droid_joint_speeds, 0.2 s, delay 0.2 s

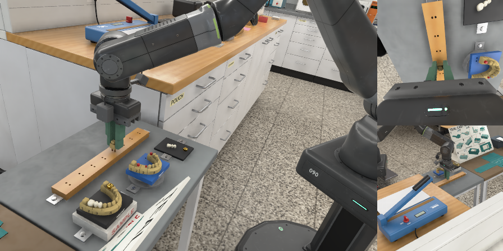R joints 26 63 53 0 64 -55, 631 -345 42, 0 0 -100, -50 87 0, 15. Torso joints 410. Camera 826 195 429, -53 -69 -49, -83 53 14

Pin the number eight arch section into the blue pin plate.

[-0.02, -0.16, 0.11, 0.00, 0.06, -0.63, 1.00, 0.000]
